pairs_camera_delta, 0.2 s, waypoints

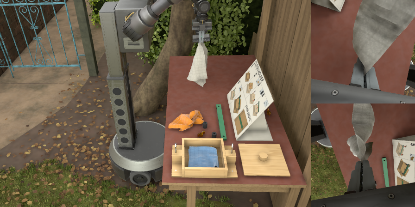R 271 -377 1833, 5 80 59, 100 -2 -7, 2. L 307 -335 2045, 9 99 11, -100 9 2, 2. Base. Camera 1968, -5 -80 -59

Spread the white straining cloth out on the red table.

R: position x=-9 y=+2 z=+5 rotation rx=+0.0 ry=+0.4 rz=+0.3 grip=-2 | L: position x=-10 y=-22 z=+8 rotation rx=+5.1 ry=+1.4 rz=+1.8 grip=-2 | base forward=+0 left=+0 turn_left=+0.0
